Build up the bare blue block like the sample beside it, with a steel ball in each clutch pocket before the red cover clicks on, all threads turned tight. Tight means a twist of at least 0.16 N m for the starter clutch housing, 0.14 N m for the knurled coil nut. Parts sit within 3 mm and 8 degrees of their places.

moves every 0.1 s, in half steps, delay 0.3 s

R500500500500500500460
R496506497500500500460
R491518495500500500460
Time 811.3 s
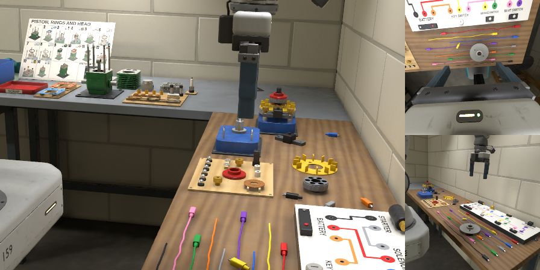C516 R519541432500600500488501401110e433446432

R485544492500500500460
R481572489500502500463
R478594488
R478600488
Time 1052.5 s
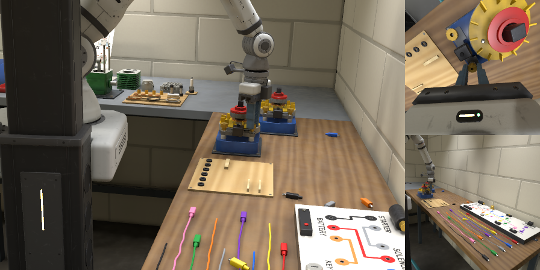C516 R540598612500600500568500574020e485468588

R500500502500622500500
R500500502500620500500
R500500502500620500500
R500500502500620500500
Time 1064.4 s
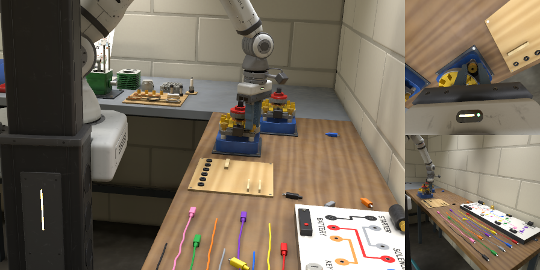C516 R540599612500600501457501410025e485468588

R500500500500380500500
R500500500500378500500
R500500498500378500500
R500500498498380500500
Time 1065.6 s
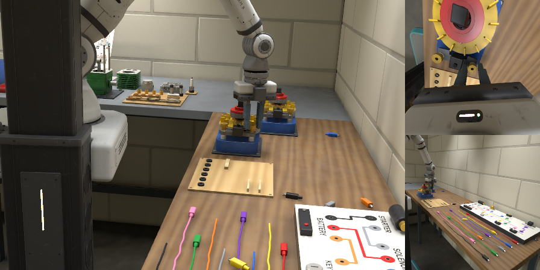C516 R539598612500600500589500546025e485468588

R500500500500378500500
R500500500500380500500
R500500500500404500500
R500500500500448500500
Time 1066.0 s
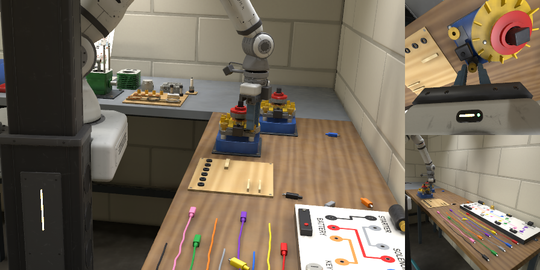C516 R539599612500600500526500597025e485469588

hold
hold
hold
R500498500500500500475
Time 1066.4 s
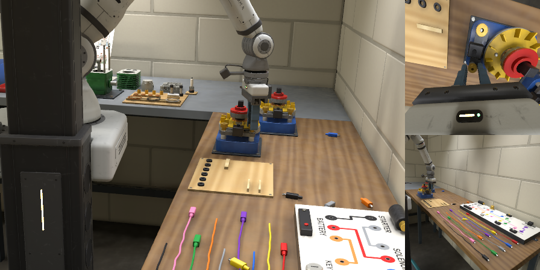C516 R540599612500600500482500598025e485469588

hold
hold
hold
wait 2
R500500500500526500500
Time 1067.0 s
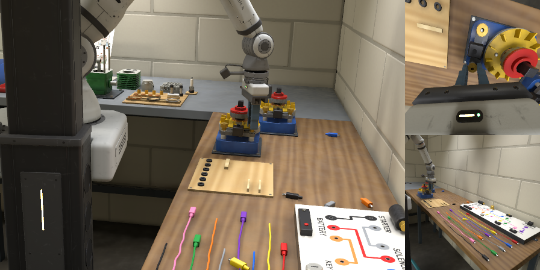C516 R540599612500600500482500598020e485468588

R500500500500570500500
R500500500500606500500
R500500500500618500500
R500500500500620500500
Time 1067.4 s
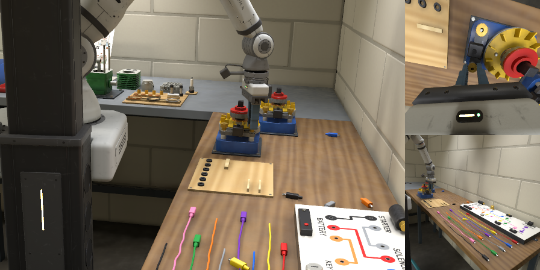C516 R540599612500600500493500600019e485469588

R500500500500620500500
R500500500500620500500
R500500500500620500500
R500500500500622500500
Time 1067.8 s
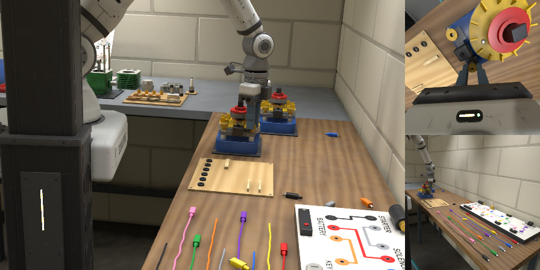C516 R540599612500600500568500574019e485469588

R500500500500622500500
R500500500500620498500
R500500500500620498500
R500500500500620500500
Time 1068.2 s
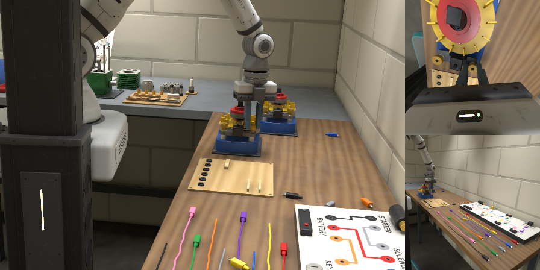C516 R539599612500600500600500500019e485469588

R500500500500622500500
R500500500500622500500
R500500500500620500500
R502500500500620500500
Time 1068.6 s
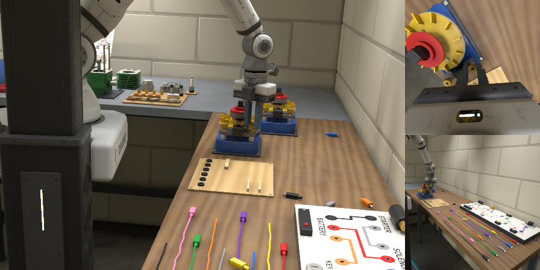C516 R539599612500600501567500426019e485468588

R502500500500620500500
R502500500500622500500
R502500500500622500500
R502500500500620500500
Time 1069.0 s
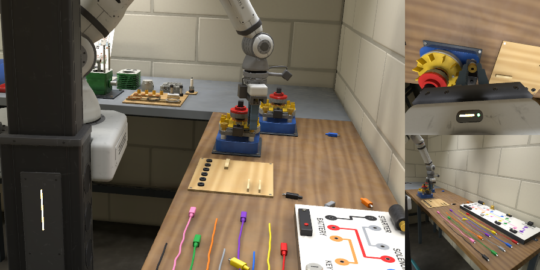C516 R539599612500600501490501400019e485468588

R500500500500620500500
R500500500500620500500
R500500500500620500500
R500500500500620500500
